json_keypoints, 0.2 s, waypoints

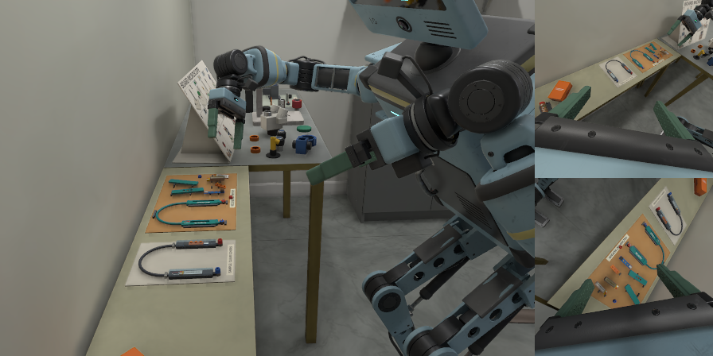R 537 -303 127, 20 53 -83, 63 58 52, 110. L 463 265 269, 50 -64 -59, -83 -55 -10, 110. Base. Camera 704 786 504, -23 -88 -41, -97 25 -1
{"right": {"points": [512.9, -366.8, 225.7, 495.8, -341.1, 92.8, 577.4, -265.8, 160.4]}, "left": {"points": [403.7, 341.7, 339.5, 409.2, 229.1, 262.7, 517.1, 300.5, 275.7]}, "base": [0.0, 0.0, 0.000]}

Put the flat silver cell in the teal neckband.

{"right": {"points": [517.9, -366.8, 216.3, 488.9, -335.2, 86.8, 591.5, -278.3, 142.9]}, "left": {"points": [403.6, 341.7, 339.7, 409.2, 229.1, 262.9, 517.0, 300.5, 275.9]}}
